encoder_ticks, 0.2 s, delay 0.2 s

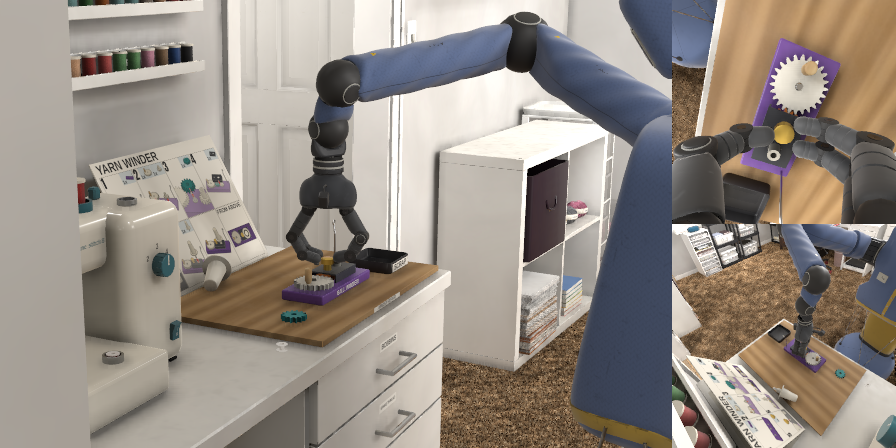R joints 114 17 -106 95 -79 21 137, 773 22 853, 1 0 -100, 86 51 1, 21, tips 0 -23 159, 15 21 160, -15 22 160. Torso joints 456. Camera -576 1587 1426, 63 -74 -23, -76 -65 0
3342,2237,836,3131,1154,2288,3603,21,0,-23,159,15,21,160,-15,22,160,456

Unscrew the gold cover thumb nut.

3328,2239,852,3127,1139,2278,3799,16,0,-21,157,15,17,159,-15,19,159,456
